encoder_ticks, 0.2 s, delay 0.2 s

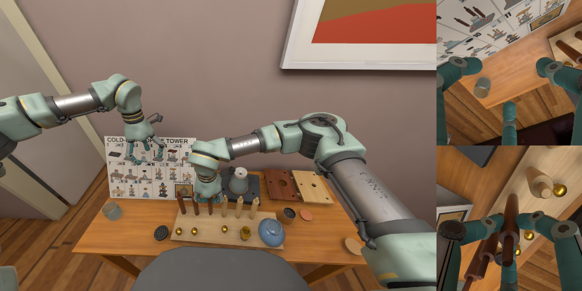R joints 95 6 -102 107 -123 94 73, 416 50 152, 10 0 -99, -99 -1 -10, 16, tips 0 -15 145, 15 8 145, -14 7 145. L joints 107 48 -100 95 -115 112 -80, 518 290 269, 0 0 -100, 1 -100 0, 69, tips 0 42 146, 37 -22 146, -37 -21 147. Torso joints 358. Base. Camera 113 6 645, 78 3 -62, 4 -100 0
3128,2112,888,3263,645,3123,2878,16,0,-15,145,15,8,145,-14,7,145,3261,2593,913,3124,735,3318,1138,69,0,42,146,37,-22,146,-37,-21,147,358,0,0,2048

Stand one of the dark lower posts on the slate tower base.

3198,2176,914,3225,721,3147,2752,1,0,3,135,-9,-6,129,10,-6,129,3261,2592,913,3123,735,3318,1138,69,0,43,146,37,-21,146,-37,-21,147,358,0,0,2048
